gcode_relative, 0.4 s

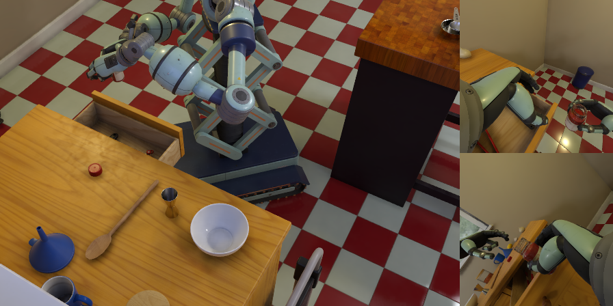R 459 153 918, 0 100 -4, 100 0 -2, 35, tips 16 22 124, 20 72 125, 4 72 125, -13 72 121. L 484 268 1001, 4 -53 -85, -99 -11 2, 64, tips 15 -6 125, 24 -85 126, 6 -85 126, -10 -40 64. Camera 441 1560 2081, -17 -62 -77, -96 27 0

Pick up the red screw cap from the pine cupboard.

T1 G91 G1 X0.1 Y1.1 Z0.7 A1.4 B-1.9 C0.1 S20.4
T2 G91 G1 X25.0 Y89.7 Z-5.8 A9.5 B2.3 C7.9 S77.6
T2 M100 (thumb) -0.1 1.1 0.1
T2 M100 (index) 0.0 -2.6 0.0
T2 M100 (middle) 0.0 -2.5 0.0
